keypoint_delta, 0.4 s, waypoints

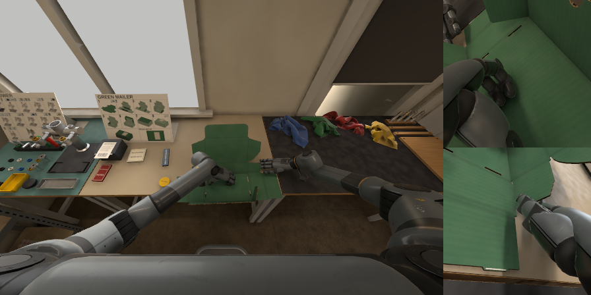R 300 755 402, -1 100 1, -90 -2 44, 27, tips 58 103 73, 33 143 97, 6 150 105, -22 141 101. L -5 743 336, -12 99 0, -99 -11 -6, 79, tips 18 13 122, 27 -81 104, 6 -84 109, -16 -79 105. Base. Head 0 52. Camera 1549, 0 79 62, 100 0 0

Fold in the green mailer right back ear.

R475479444508500504495500498t500500500i500500501m500503495r500503496 L497510499515502499486498497t500494502i500500501m500499502r500499500 B500500500 E500500
